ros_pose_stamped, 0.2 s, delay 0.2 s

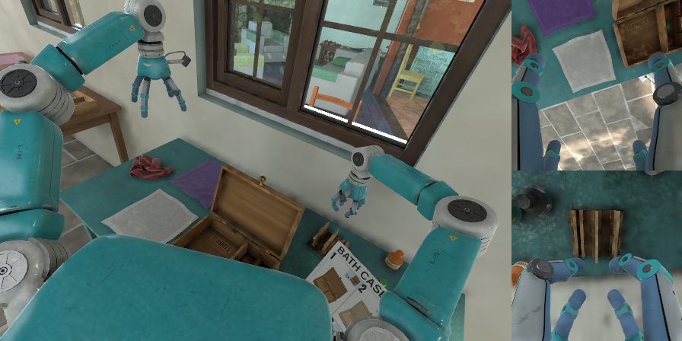R 554 -327 213, 0 0 -100, 97 25 0, 40, tips 0 -27 123, 26 0 123, 0 26 123, -27 0 123. L 500 282 506, 0 0 -100, 0 -100 0, 126, tips 0 73 123, 73 0 123, 0 -73 123, -73 0 123. Base. Camera -104 -91 811, 78 10 -61, 20 -97 10
right_pose: {position: {x: 0.5544, y: -0.3267, z: 0.2128}, orientation: {x: 0.612, y: 0.791, z: 0.001, w: 0.002}}
right_gripper: {position: 0.0397}
right_thumb: {thumb_x: 0.0000, thumb_y: -0.0267, thumb_z: 0.1229}
right_index: {index_x: 0.0263, index_y: 0.0000, index_z: 0.1228}
right_middle: {middle_x: 0.0000, middle_y: 0.0264, middle_z: 0.1232}
right_ring: {ring_x: -0.0266, ring_y: 0.0000, ring_z: 0.1232}
left_pose: {position: {x: 0.4996, y: 0.2817, z: 0.5058}, orientation: {x: -1.000, y: -0.001, z: 0.002, w: 0.000}}
left_gripper: {position: 0.1261}
left_thumb: {thumb_x: 0.0000, thumb_y: 0.0727, thumb_z: 0.1231}
left_index: {index_x: 0.0728, index_y: 0.0000, index_z: 0.1231}
left_middle: {middle_x: 0.0000, middle_y: -0.0728, middle_z: 0.1231}
left_ring: {ring_x: -0.0728, ring_y: 0.0000, ring_z: 0.1231}
base: {forward: 0.0000, left: 0.0000, turn_left: 0.000}

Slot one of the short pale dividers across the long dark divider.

right_pose: {position: {x: 0.5543, y: -0.3270, z: 0.1316}, orientation: {x: 0.615, y: 0.788, z: 0.001, w: 0.001}}
right_thumb: {thumb_x: 0.0000, thumb_y: -0.0268, thumb_z: 0.1229}
right_index: {index_x: 0.0265, index_y: 0.0000, index_z: 0.1228}
right_middle: {middle_x: 0.0000, middle_y: 0.0265, middle_z: 0.1231}
right_ring: {ring_x: -0.0267, ring_y: 0.0000, ring_z: 0.1231}
left_pose: {position: {x: 0.4995, y: 0.2818, z: 0.5062}, orientation: {x: -1.000, y: -0.001, z: 0.002, w: 0.000}}
